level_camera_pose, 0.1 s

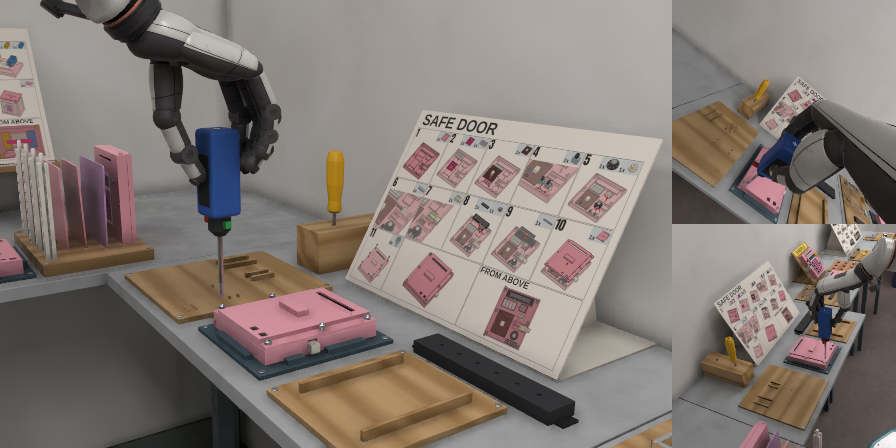R -145 143 865, 11 99 12, 75 -17 65, 37, tips 22 38 176, 30 96 177, 6 96 177, -18 91 173, -40 94 155. Base. Camera 362, 0 25 97, 100 -1 0
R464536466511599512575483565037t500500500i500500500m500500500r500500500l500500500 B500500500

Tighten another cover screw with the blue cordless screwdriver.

R464536468511599513574483565021t500529491i500484496m500489496
